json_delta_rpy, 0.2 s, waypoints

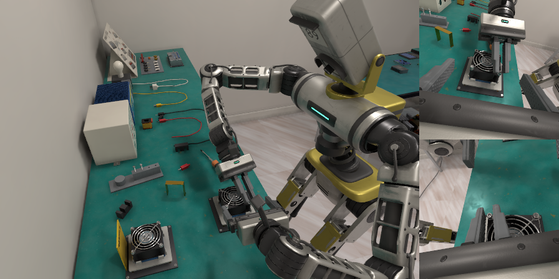R 365 55 86, -7 83 -55, 100 9 1, 14. L 408 119 137, -11 -92 -37, -99 13 0, 110. Base. Camera 649 517 694, -28 -76 -59, -93 37 -3

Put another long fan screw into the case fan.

{"right": {"position": {"x": 0.0, "y": -0.5, "z": 1.1}, "grip": 0.21}, "left": {"position": {"x": 0.1, "y": 0.0, "z": 0.1}}}
